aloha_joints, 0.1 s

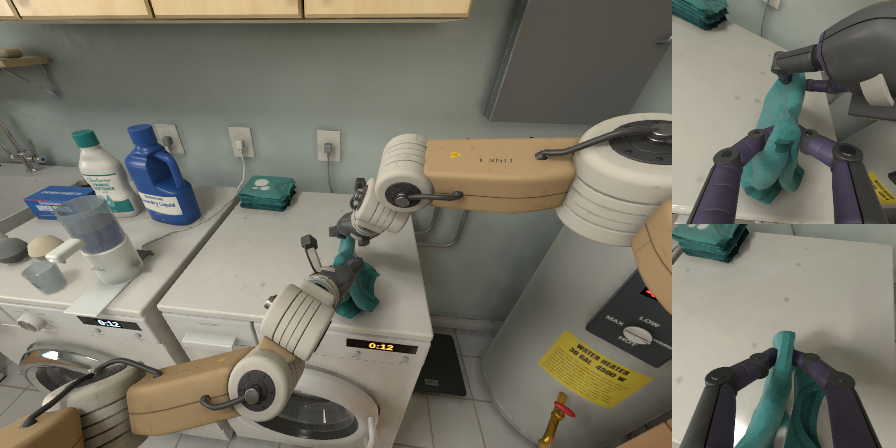R joints 106 5 -108 77 -57 -20 -111, 597 -60 111, 66 13 -74, 8 -99 -10, 3, tips 0 -12 145, 0 8 145. L joints 50 2 -79 102 48 -78 139, 504 -36 107, 84 -28 -46, -6 -90 44, 3, tips 0 12 145, 0 -8 144. Torso joints 458. Base. Head -3 36. Camera 114 -4 493, 81 -4 -58, -5 -100 0
[0.874, 0.032, -1.373, 1.786, 0.833, -1.353, 2.429, 0.02, 0.000, 0.012, 0.145, 0.000, -0.008, 0.144, 1.854, 0.084, -1.882, 1.342, -0.991, -0.342, -1.931, 0.02, 0.000, -0.012, 0.145, 0.000, 0.008, 0.145, 0.458, 0.000, 0.000, 0.000, -0.050, 0.621]

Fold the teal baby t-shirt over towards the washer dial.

[0.885, 0.005, -1.332, 1.793, 0.758, -1.384, 2.367, 0.00, 0.000, -0.004, 0.137, 0.000, 0.015, 0.132, 1.875, 0.146, -1.853, 1.395, -1.006, -0.327, -1.897, 0.00, 0.000, 0.005, 0.137, 0.000, -0.014, 0.133, 0.458, 0.000, 0.000, 0.000, -0.050, 0.621]
